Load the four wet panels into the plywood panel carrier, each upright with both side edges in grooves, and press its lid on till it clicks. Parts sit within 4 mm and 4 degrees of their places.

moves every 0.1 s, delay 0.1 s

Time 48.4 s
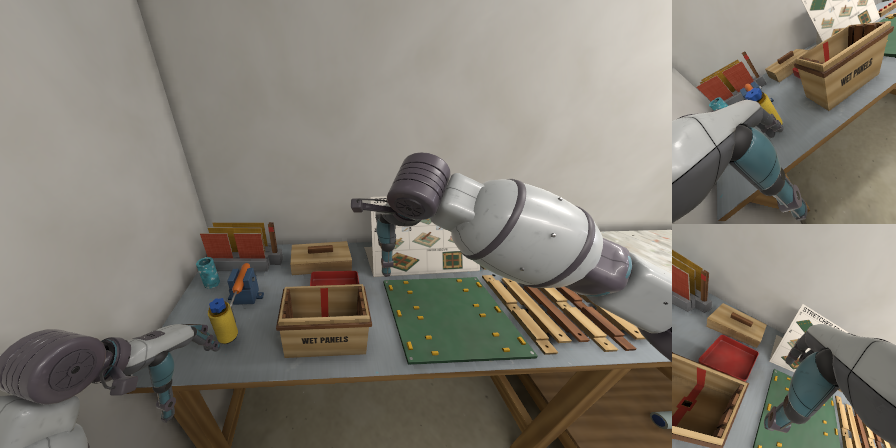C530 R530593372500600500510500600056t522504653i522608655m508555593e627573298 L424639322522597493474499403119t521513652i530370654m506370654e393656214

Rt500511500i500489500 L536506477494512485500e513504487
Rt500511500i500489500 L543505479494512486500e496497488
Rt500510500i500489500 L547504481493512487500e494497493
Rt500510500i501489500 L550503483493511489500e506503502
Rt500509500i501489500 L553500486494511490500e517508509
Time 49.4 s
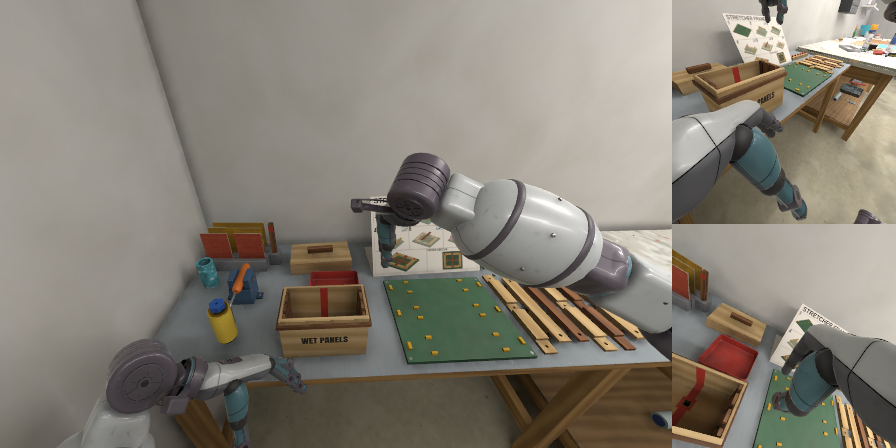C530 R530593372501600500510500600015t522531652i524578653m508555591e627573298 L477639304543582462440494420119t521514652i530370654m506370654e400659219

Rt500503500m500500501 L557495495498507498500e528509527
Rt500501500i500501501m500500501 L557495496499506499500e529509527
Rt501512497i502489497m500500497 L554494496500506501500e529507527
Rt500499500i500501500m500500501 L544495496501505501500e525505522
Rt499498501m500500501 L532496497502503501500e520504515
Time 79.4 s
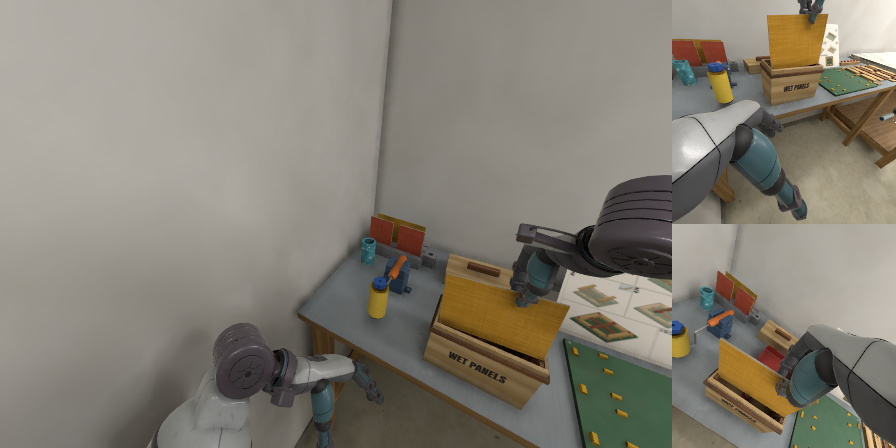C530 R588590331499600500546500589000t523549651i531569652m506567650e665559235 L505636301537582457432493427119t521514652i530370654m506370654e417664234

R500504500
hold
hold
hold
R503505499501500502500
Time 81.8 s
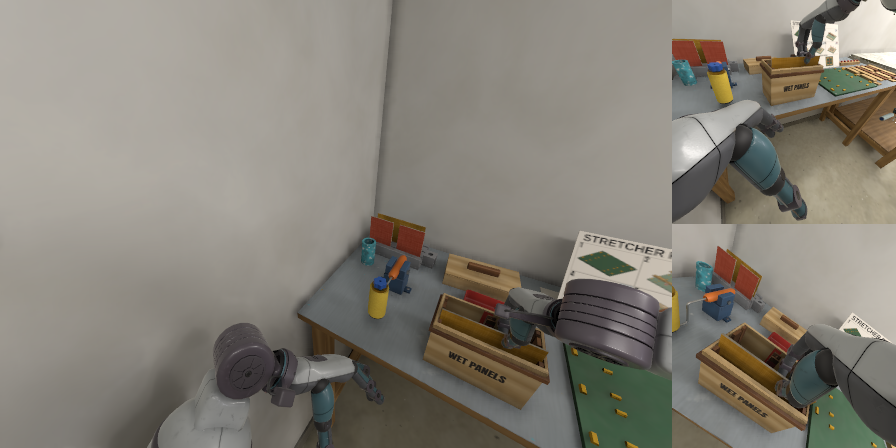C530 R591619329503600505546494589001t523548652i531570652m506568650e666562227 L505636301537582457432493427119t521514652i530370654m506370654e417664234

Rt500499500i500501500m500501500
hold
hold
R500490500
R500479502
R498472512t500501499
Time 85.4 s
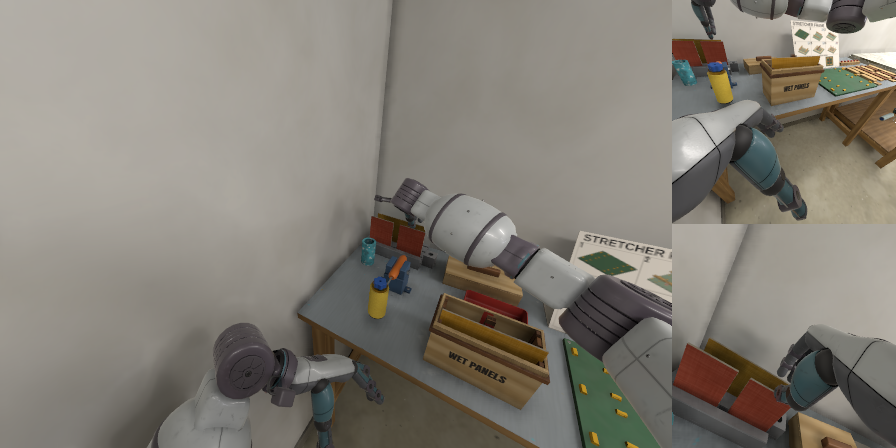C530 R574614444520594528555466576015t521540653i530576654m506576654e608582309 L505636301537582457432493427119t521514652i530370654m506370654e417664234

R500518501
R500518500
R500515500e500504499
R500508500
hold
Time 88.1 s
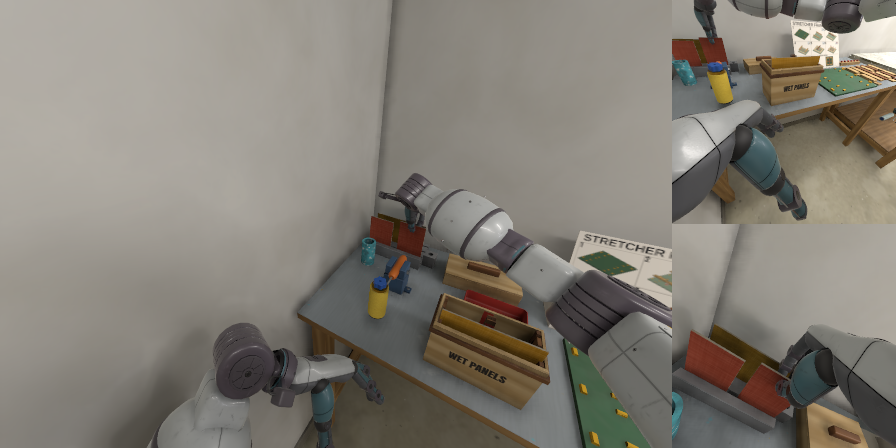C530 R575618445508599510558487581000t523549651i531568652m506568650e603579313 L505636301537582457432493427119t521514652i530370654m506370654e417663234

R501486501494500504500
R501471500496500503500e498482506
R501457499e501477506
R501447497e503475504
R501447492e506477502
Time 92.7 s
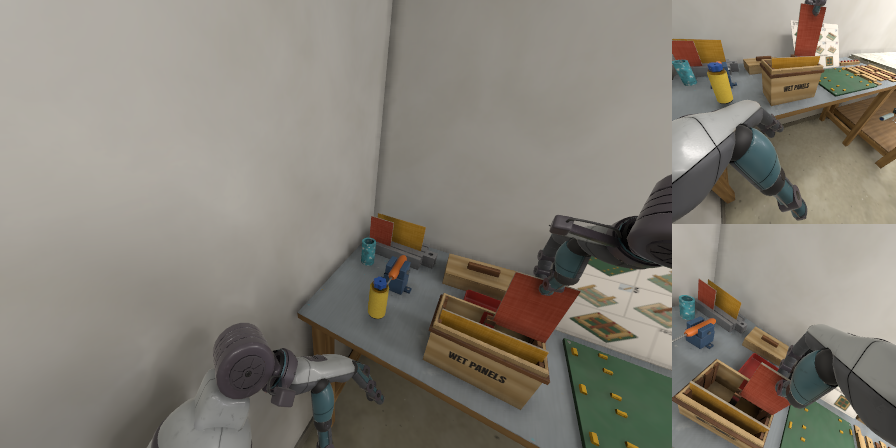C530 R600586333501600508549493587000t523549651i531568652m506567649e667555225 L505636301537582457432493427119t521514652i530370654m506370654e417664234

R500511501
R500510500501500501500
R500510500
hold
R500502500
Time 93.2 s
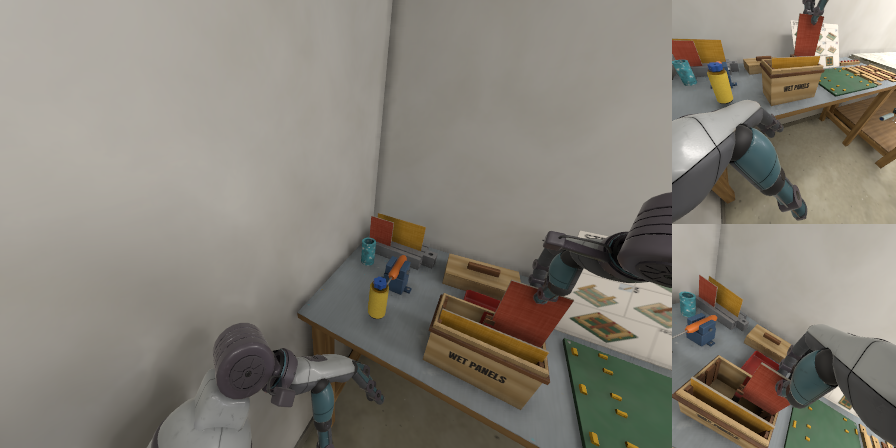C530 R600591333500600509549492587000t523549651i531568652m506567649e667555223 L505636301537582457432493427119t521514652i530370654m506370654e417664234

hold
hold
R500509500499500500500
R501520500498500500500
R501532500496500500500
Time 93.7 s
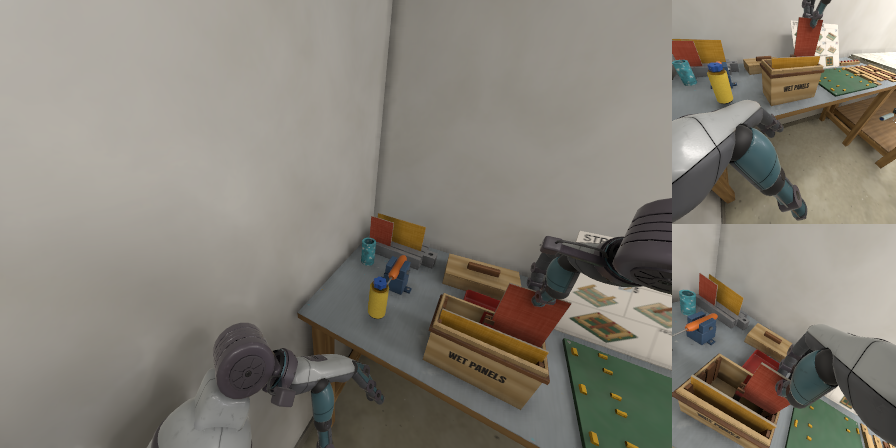C530 R600595333500600507549494587000t523549651i531568652m506567649e667556223 L505636301537582457432493427119t521514652i530370654m506370654e417664234

R501539501496500500500
R501543501496500500500
R500541501496500500500
R500531501497500500500
R500523500498500500500
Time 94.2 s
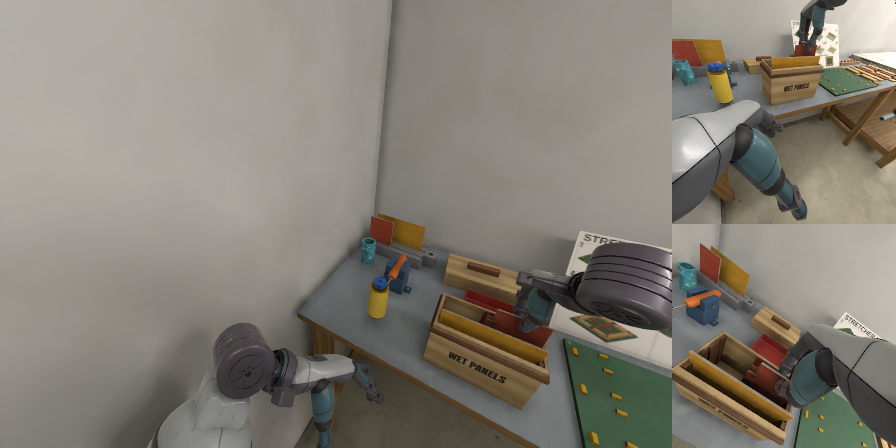C530 R600615333500600500549500587000t523549651i531568652m506567649e666561225 L505636301537582457432493427119t521514652i530370654m506370654e417663234

R500515500
R500512500
hold
hold
R500502500
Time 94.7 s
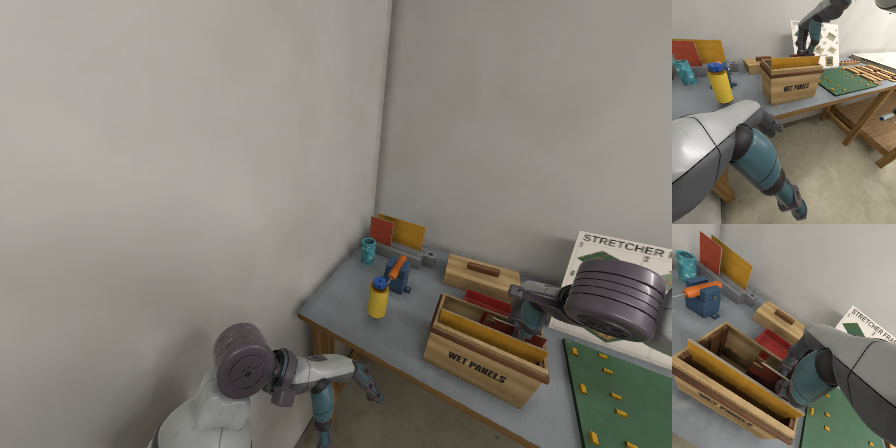C530 R600619334500600500549500587000t523548651i531569652m506567649e666563225 L505636301537582457432493427119t521514652i530370654m506370654e417664234

hold
hold
Rt501513495i500494498m500496498
Rt500505498i500498499m500498499
Rt500501500i500499500m500499500
Rt500501500i500499500m500499500
Rt500501500i500499500
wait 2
R500491500t500501499i500501499m500502499
R499481501m500502500
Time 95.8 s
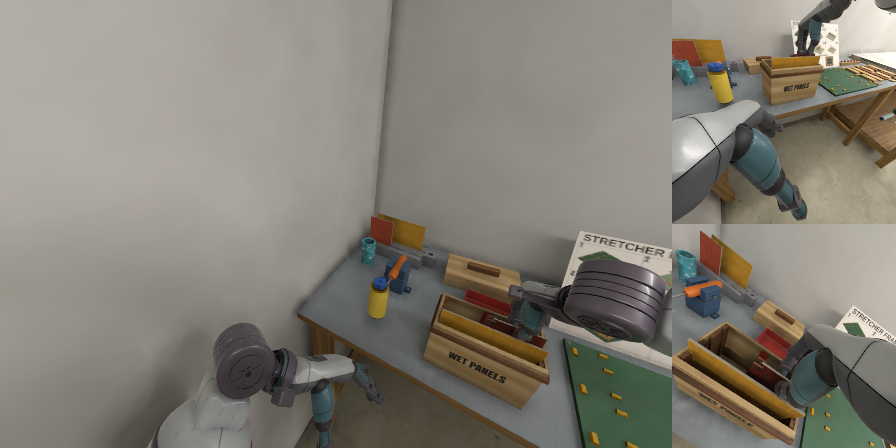C530 R600619333500600499549501587001t523547652i531569653m506567649e666563225 L505636301537582457432493427119t521514652i530370654m506370654e417664234

R496472510e498499513
R491471522502500499500i499501500e494508528
R485480536503501498500t501502499i499500500m500499500e488520543
R481493547503501498500t501501499e482529553
R478499552503501498500t499496501i500503502m500503503e478530556
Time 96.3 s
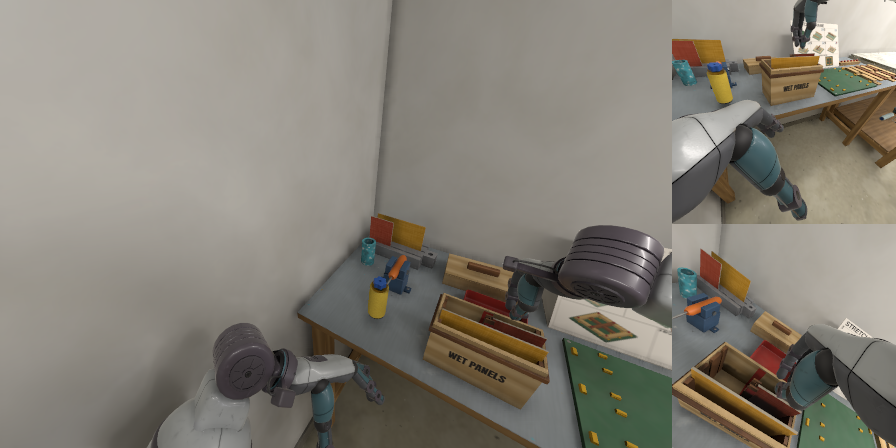C530 R595607347501600503550497587002t523547651i530570652m506568649e662569241 L505636301537583457432493427119t521514652i530370654m506370654e417664235

R478503552503501497500t499494502i500504502m500505504e475528555
R478502551504502497500t498495502i500504502m500506504e473523552
R478501551505502497500t499496501i500503501m500504502
R477503551505501497500t499498501
R478503552505501498500m500502501
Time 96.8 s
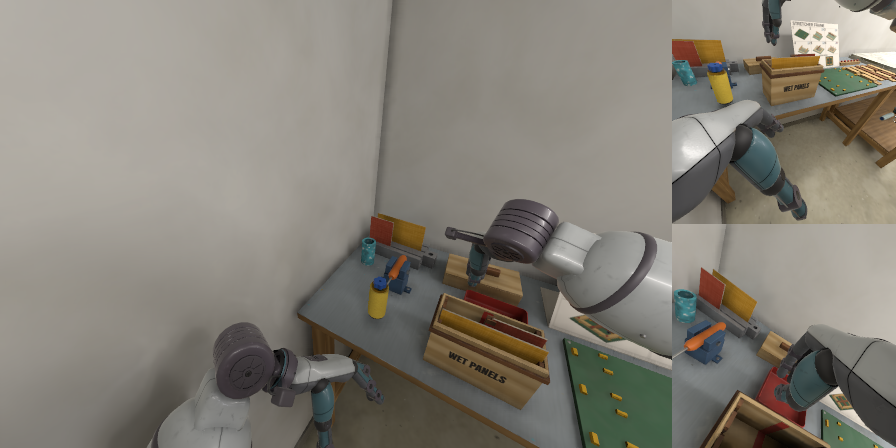C530 R586608371505600508552491585014t522541653i530575654m506575654e649580267 L505636301537583457431493427119t521514652i530370654m506370654e417664234

R478503552504501498500e469510542
R478503552504501497500e468507541
R478502552505502497500e467505539
R478503552505502498500e465505536
R478502552505501498500e465503535
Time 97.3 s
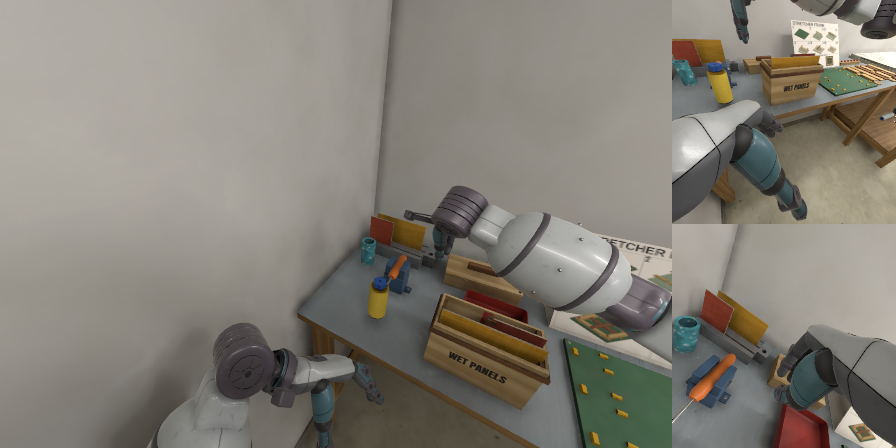C530 R574610401510599514553483583016t521540653i530576655m506576654e632584288 L505636301537583457431493427119t521514652i530370654m506370654e417663234

R478503551505501497500e464502533
R478504551505501497500e462501532
R477501552505501498500e460498531
R478502552505501498500e459497530
R478503551505501497500e458496529
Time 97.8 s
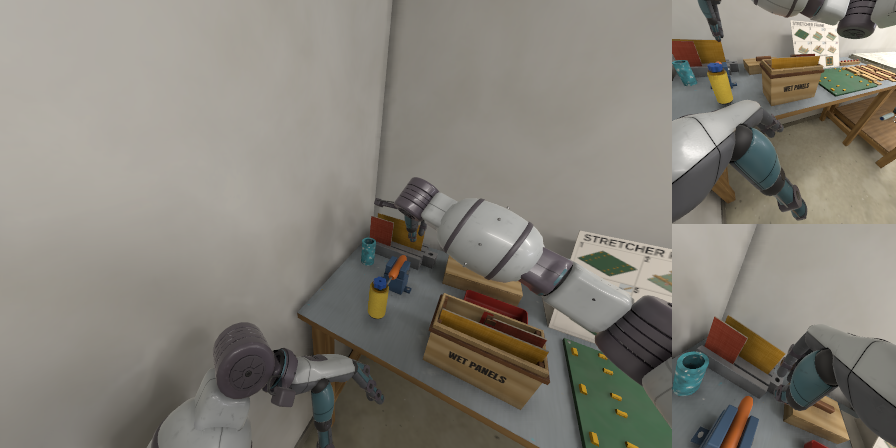C530 R564611428514597519554476580016t521540653i530576655m506576655e612584306 L505636301537583457431493427119t521514652i530370654m506370654e417664234

R478503551505501497500e455495528
R478502552505501498500e453493527
R479503550505501498500e452491524
R481503546505501498500e453491521
R485501536505501498500e461492516
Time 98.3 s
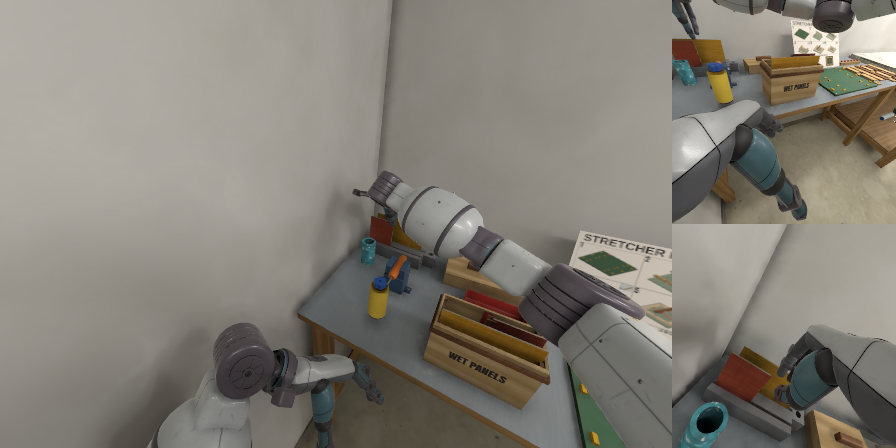C530 R555612452518595524555470578016t521540653i530576655m506576655e588579320 L505636301537583457431493427119t521514652i530370654m506370654e417663234

R490501524
R495501512
hold
R501500501
hold
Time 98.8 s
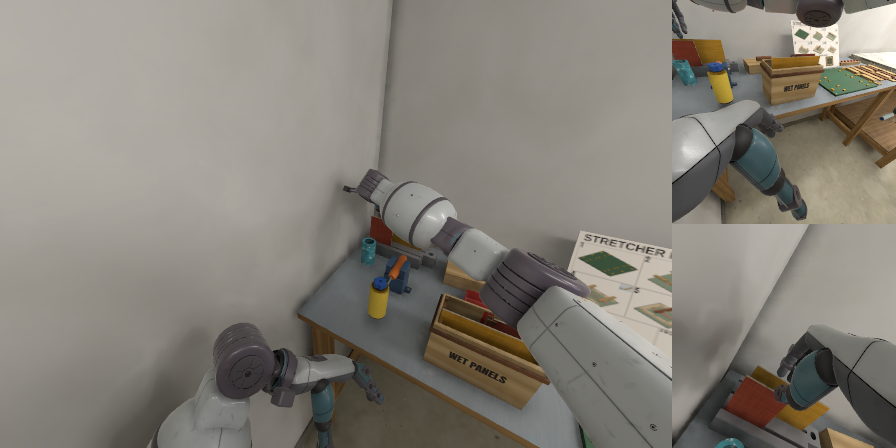C530 R551612461520594527555466577016t521540653i530576655m506576655e580577323 L505636301537582457432493427119t521514652i530370654m506370654e417663234

R500502500
R500507501
R501514502
R501518501
R500518500
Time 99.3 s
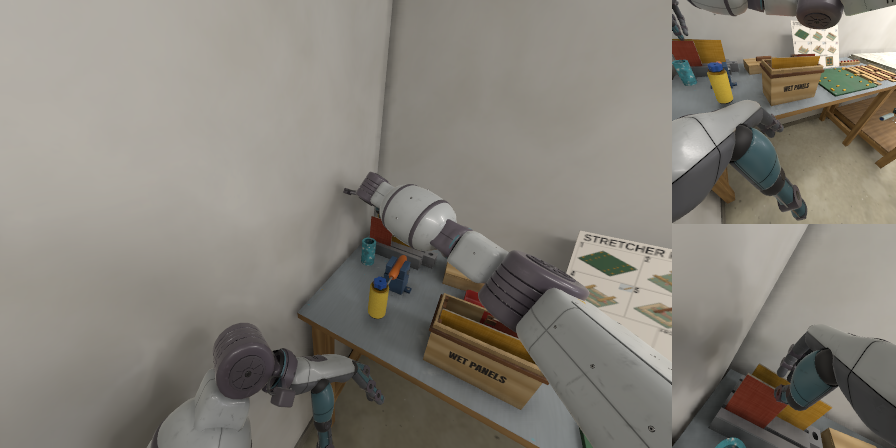C530 R552617461520594527555466577016t521540653i530576655m506576655e580579323 L505636301537582457432493427119t521514652i530370654m506370654e417664234

R500517500
R500515500
R500509500
hold
hold
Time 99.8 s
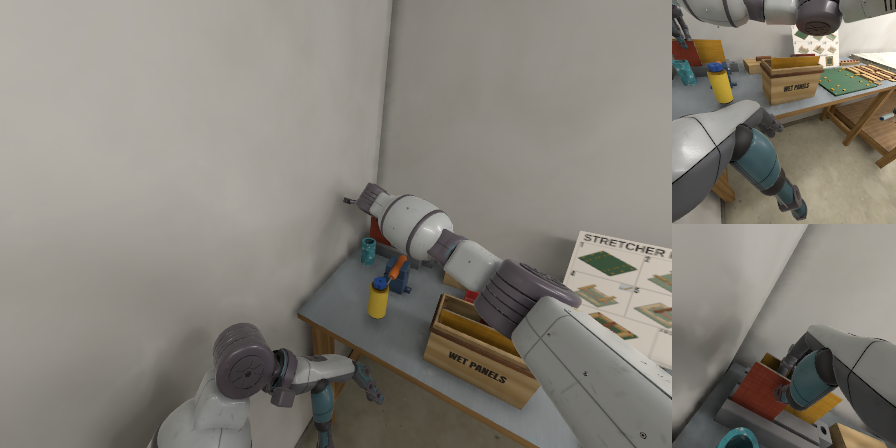C530 R552623461520594527555466576016t521540653i530576655m506576655e579582322 L505636301537582457432493427119t521514652i530370654m506370654e417663234

Rt501507500i500496500m500495501
R500500500t502515496i500491497m500492496
Rt503516495i500491497m500491496
Rt503516494i500491497m500492496
Rt503517493i500491497m500492496
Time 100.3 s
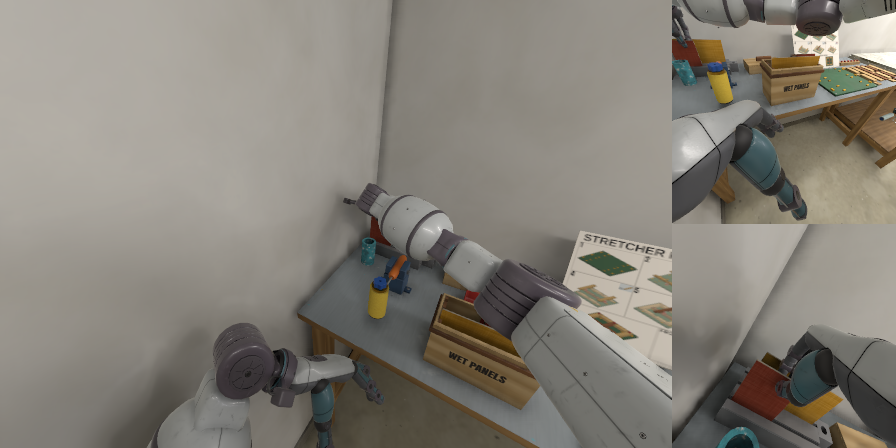C530 R552623461520594527555466577001t523549652i530570653m506570652e579582322 L505636301537582457432493427119t521514652i530370654m506370654e417663234

hold
Rt502517493
hold
Rt502516493
hold
hold
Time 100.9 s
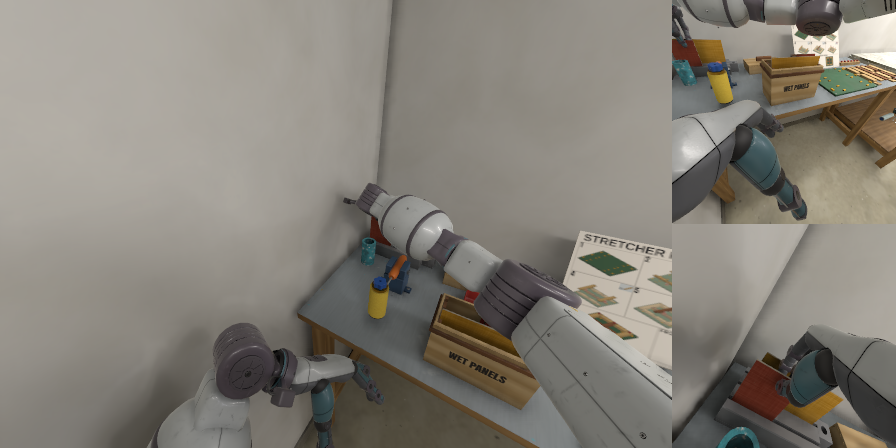C530 R552623461520594527555466577000t523550651i531569653m505569652e579582322 L505636301537582457432493427119t521514652i530370654m506370654e417663234

R501498501498501501500
R501495501496501503500
R501492502494500504500
R501493501493500505500
R501493501493500505500
R500493501493500505500
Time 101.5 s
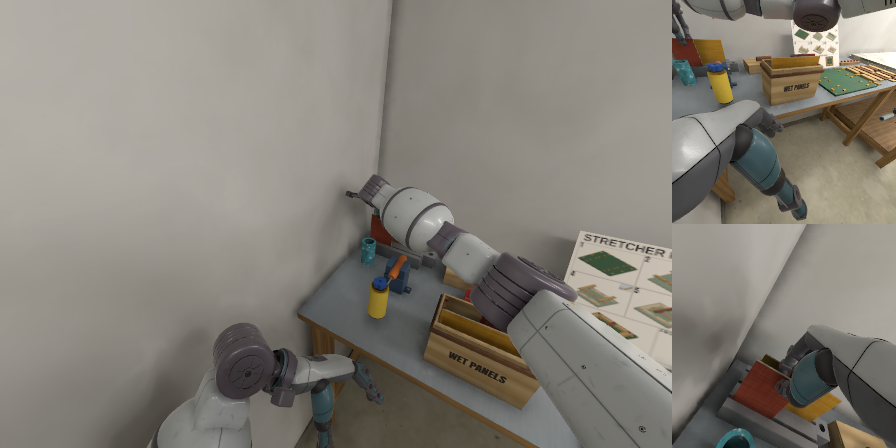C530 R552620461514597519557477579000t523550651i531569653m505569652e576578324 L505636301537582457432493427119t521514652i530370654m506370654e417663234

R501492502493500505500
R501491502493501505500
R501489501493501504500
R499483501494500504500e491480506
R500467501e497476505
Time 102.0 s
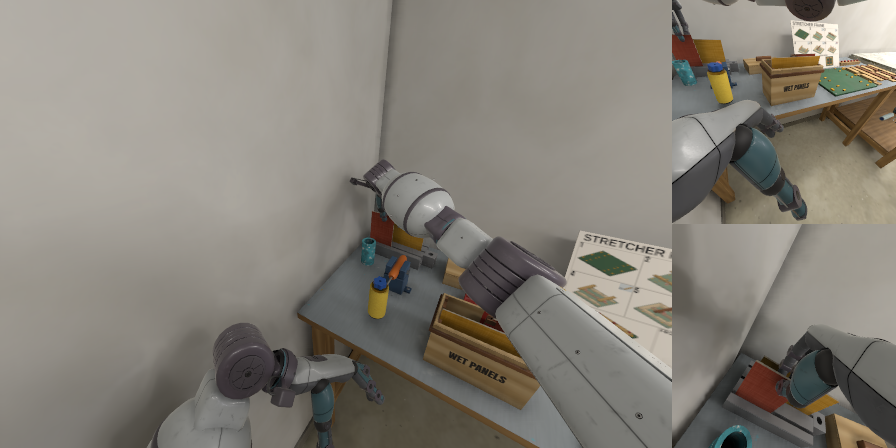C530 R552615462504600505559493581000t523549651i531569653m505568651e570570327 L505636300537582457432493427119t521514652i530370654m506370654e417663234

R501453499499500501500e502475504
R501444495e507476502
R503445489e514480500
R506450480e526487496
R509455471500499500500
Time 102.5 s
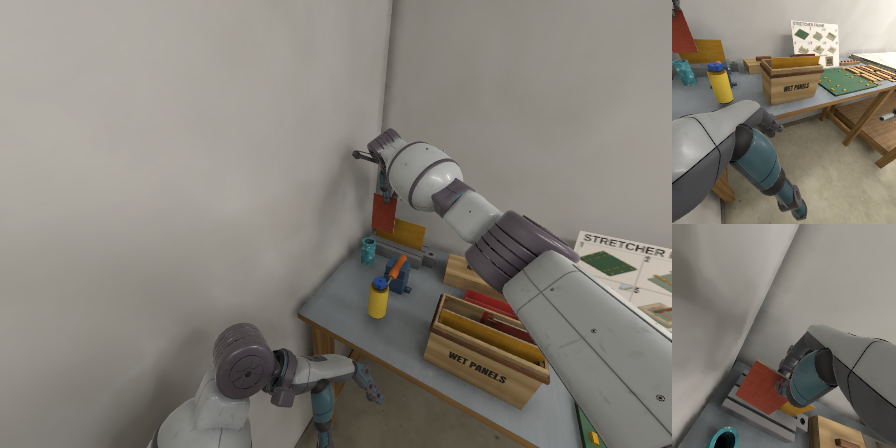C530 R553589458503600505559494581000t523549651i531569653m506568651e577560327 L505636301537582457432493427119t521514652i530370654m506370654e418663234

R513467460
R515477451499499501500
R516488446499499501500e551515479
R515495445499498501500e549515476
R515500445e546515475
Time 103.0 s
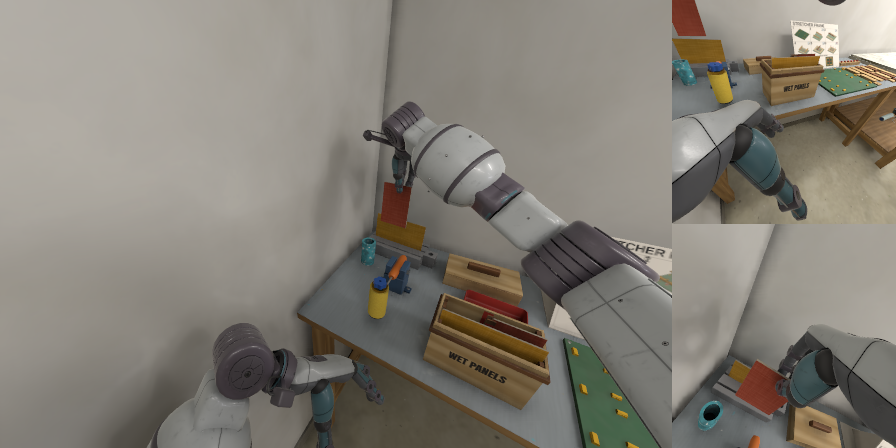C530 R559578433503600507557493582000t523549651i531569653m506568651e602566317 L505636301537582457432493427119t521514652i530370654m506370654e417664234

R515502445498499501500
R516503444498499500500
R516501444498498501500
R515501444e537509470
R515502444499499501500e535507469
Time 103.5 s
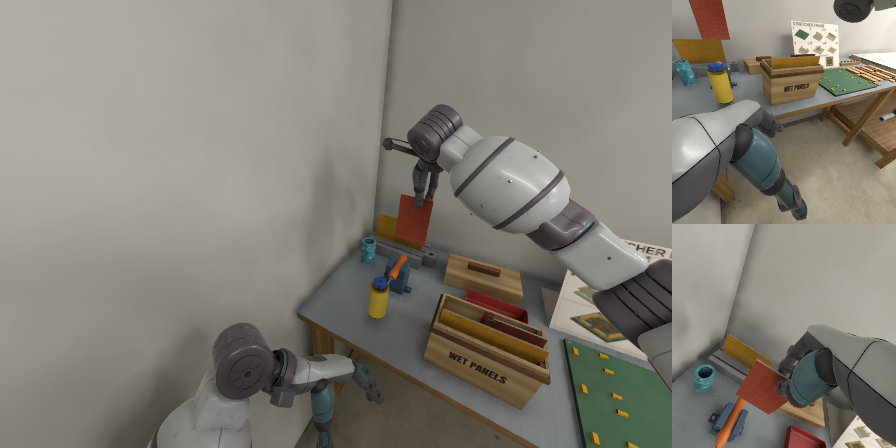C530 R565578407502600507555494583000t523549651i531569653m506568651e622573302 L505636301537582457432493427119t521514652i530370654m506370654e417663234

R515502444499499500500e534506468
R516503444e534504467
R516502445498499501500e538492464
R515501445498498501500e537488462
R515501444e537483459
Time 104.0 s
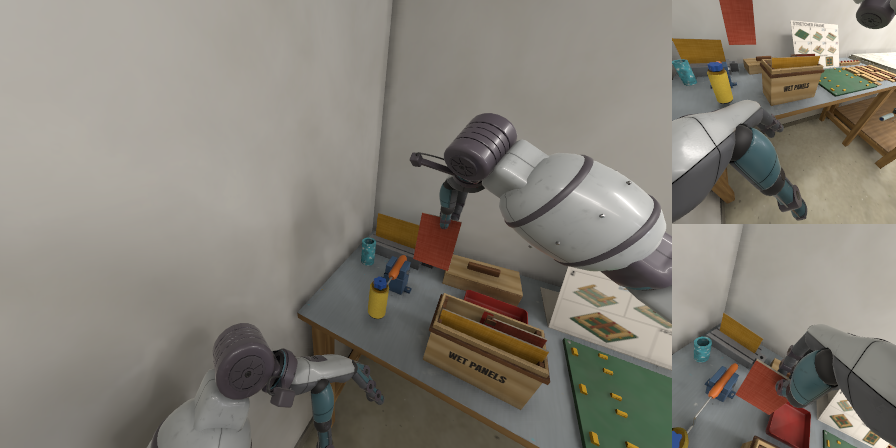C530 R573578376501600507553493585000t523549651i531569653m506568651e641572283 L505636301537582457432493427119t521514652i530370654m506370654e417663234

R515502444499499501500e536481457
R515501446499499501500e532484456
R514502450e526491459
R511501461e519493467
R507503473499499500500
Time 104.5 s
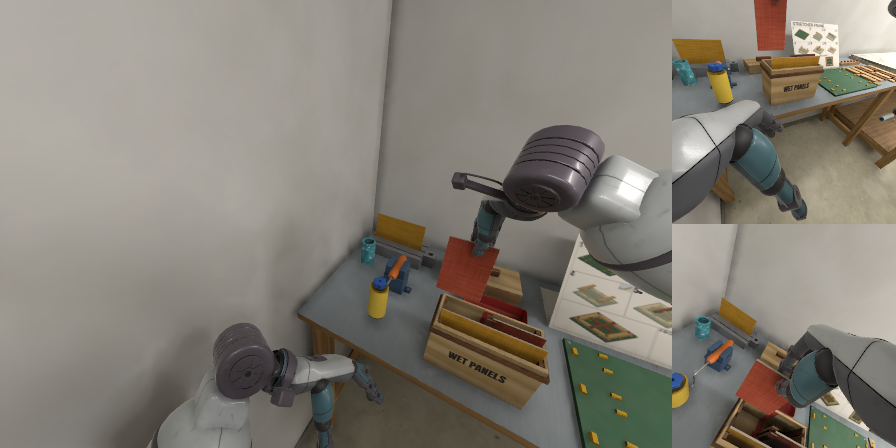C530 R579579350501600507551494585000t523549651i531569653m506568651e655566262 L505636301537582457432493427119t521514652i530370654m506370654e417664234

R503501486499499500500
R501501496
hold
hold
R500501499501500500500
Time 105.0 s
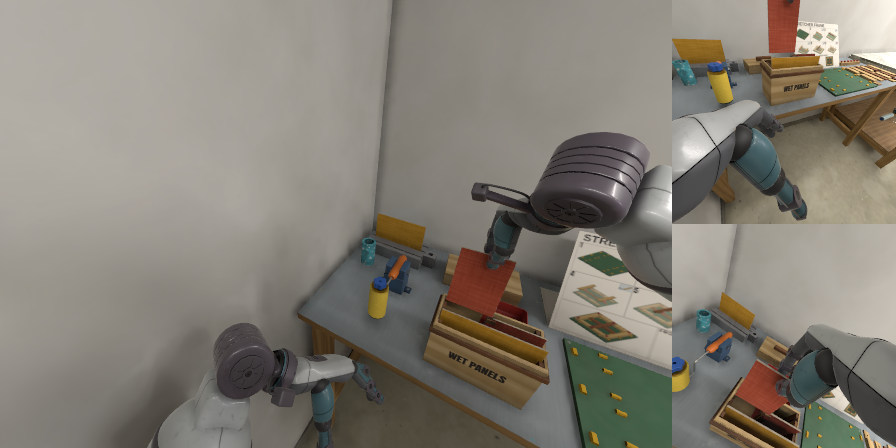C530 R580579346500600507551494586000t523549651i531569653m506568651e657565259 L505636301537582457432493427119t521514652i530370654m506370654e417664234

R500502498502499499500
R500504498503499499500
R500504499504499499500
hold
hold
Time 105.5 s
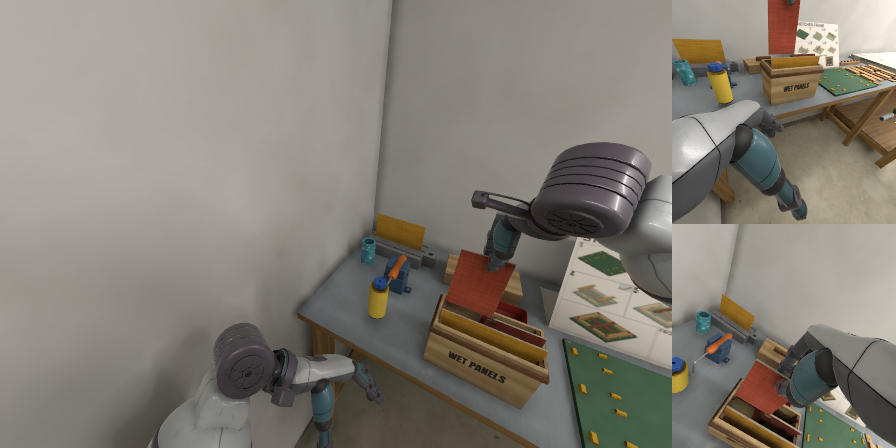C530 R580580346502599511549489586000t523549651i531569653m506568651e658565256 L505636301537582457432493427119t521514652i530370654m506370654e417664234

R499500500
hold
hold
hold
R500501499501500499500
R500502500
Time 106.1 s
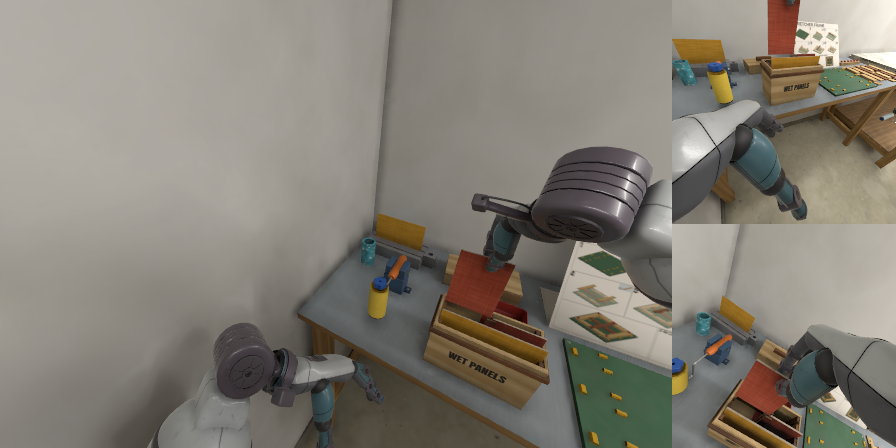C530 R580580346502599511549489586000t523549651i531569653m506568651e658565256 L505636301537582457432493427119t521514652i530370654m506370654e417664234

R500503500
R500503500
R500505500
R500506500
R500507500
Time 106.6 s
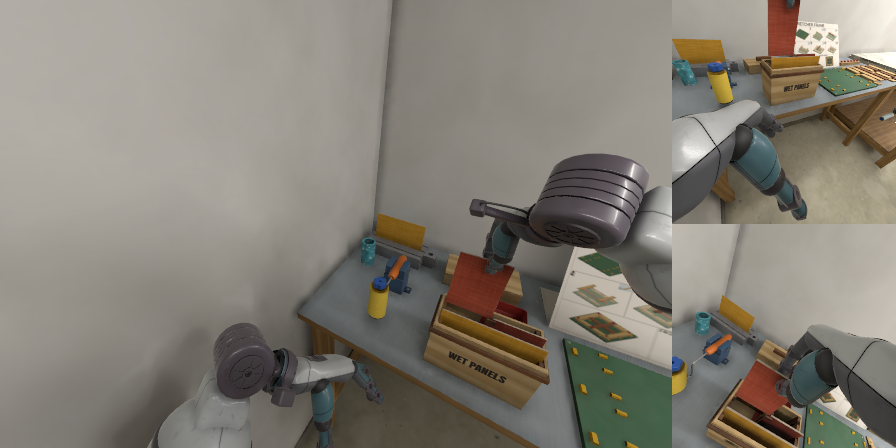C530 R580583346503599512549488586000t523549651i531569653m506568651e658566256 L505636301537582457432493427119t521514652i530370654m506370654e417664234

R500504500
hold
hold
R501504500
R501508500
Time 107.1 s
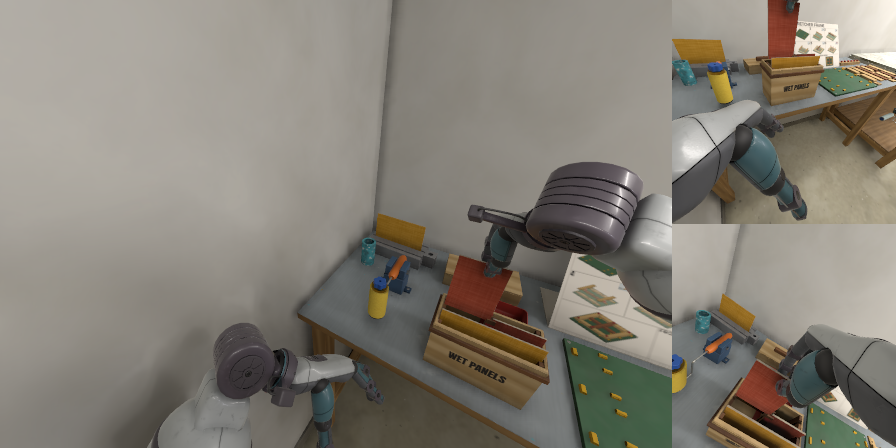C530 R580584346503599512549488586000t523549651i531569653m506568651e658567255 L505636301537582457432493427119t521514652i530370654m506370654e417663234

R501511499
R501511499
R500511500
R500510500
R500506500
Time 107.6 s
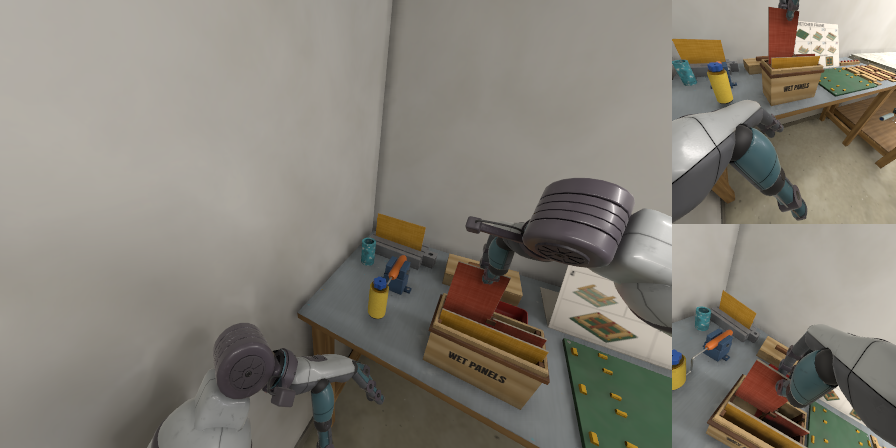C530 R580590346503599512549488586000t523549651i531569653m506568651e658569253 L505636301537582457432493427119t521514652i530370654m506370654e417664234

hold
hold
R500509500498500501500
R500520501497500501500
R500533502495500501500
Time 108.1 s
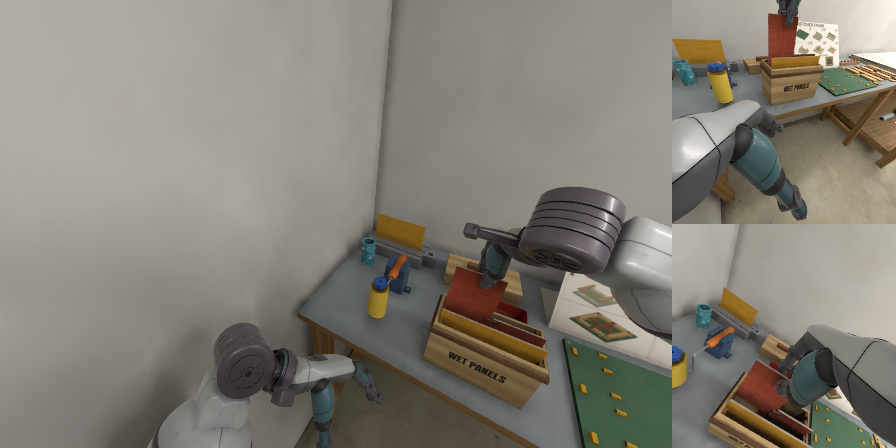C530 R580596346502600509549491586000t523549651i531569653m506568651e658570253 L505636301537582457432493427119t521514652i530370654m506370654e417664234

R500539502494500501500e499509498
R499542502494500501500e499510498
R500540502495500501500e498511498
R499533501496500501500e498510499
R500523500
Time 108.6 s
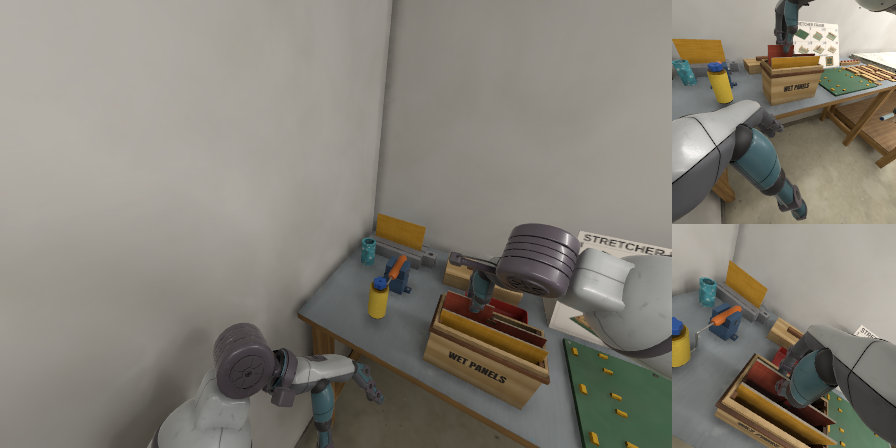C530 R580615346500600500549500587000t523549651i531569653m506568651e657575252 L505636301537582457432493427119t521514652i530370654m506370654e417663234

R500515500499500500500
R500511500
R500507500
hold
hold
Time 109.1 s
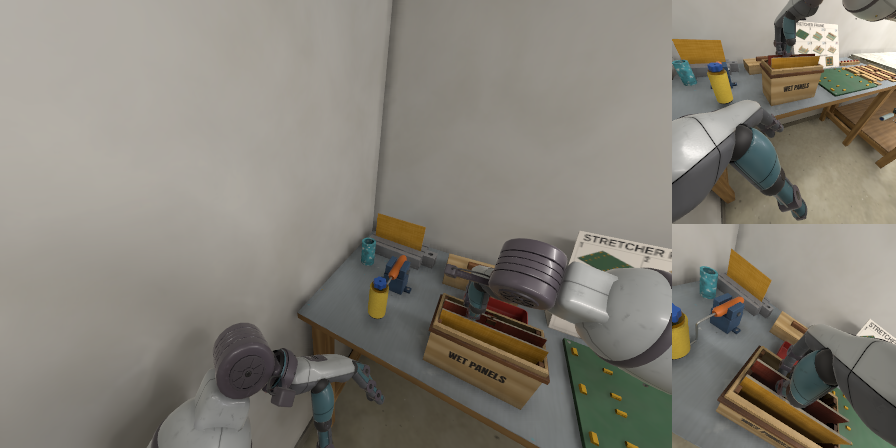C530 R580619346500600500549500587000t523549651i531569653m505568651e657577251 L505636301537582457432493427119t521514652i530370654m506370654e417663234

hold
Rt501512495i500494498m500496498
Rt500504498i500498499m500499499
Rt500499500i500501500m500501500
R499501500
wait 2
R500491500t500499500i500501500m500502500
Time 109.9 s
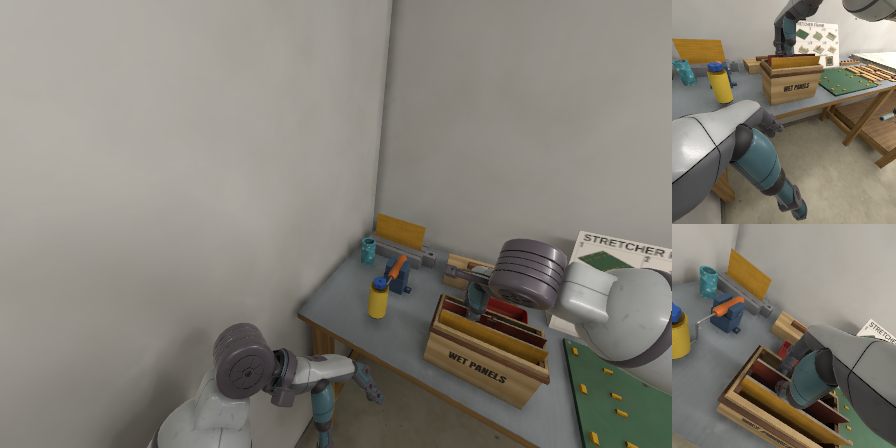C530 R580619346500600499549501587002t523548651i531570653m505569651e657577251 L505636301537582457432493427119t521514652i530370654m506370654e417663234

R500481502i500502500
R499472511t500499500
R498472523
R496480539500501500500t500497501m500502502
R495492550501502499500t499495501i499502501m500503502e481505537
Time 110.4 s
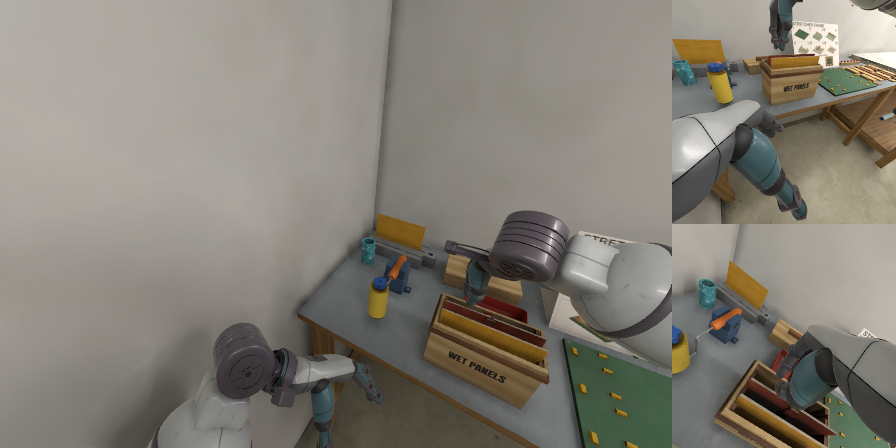C530 R579608358500600499550501586007t522545652i531572653m505572652e654576260 L505636301537583457432493427119t521514652i530370654m506370654e417664235

R495501554501502499500t499495501i499503501m500504502e478506537
R496502555t499496501i499503501e477506536
R495502555502501500500m500502501e475506535
R495504555502502499500e474506534
R495501556t500499501e473503533
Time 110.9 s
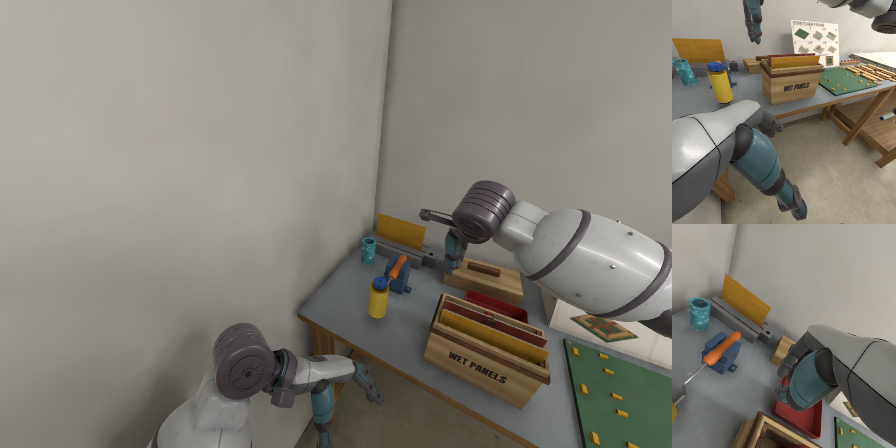C530 R578608383501600500552500585015t521540653i530575654m505575654e642579279 L505636301537583457432493427119t521514652i530370654m506370654e417663234

R495503556502502499500e472502532
R495504556e471501532
R495504555502502499500e470500531
R496502555e469498531
R496502556503502499500m500501500e467496530
